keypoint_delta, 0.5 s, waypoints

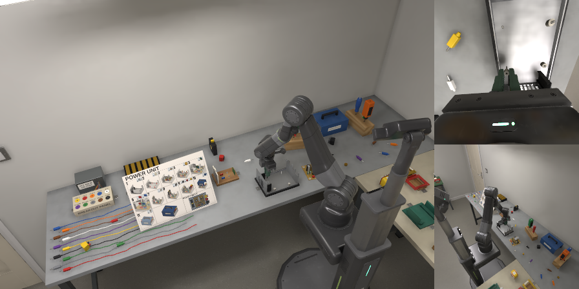R 172 1424 1303, 0 100 0, 34 0 -94, 11. Base. Camera 1470, -5 67 74, 100 8 0

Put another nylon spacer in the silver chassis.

R500504500504499490497499509 B500500500
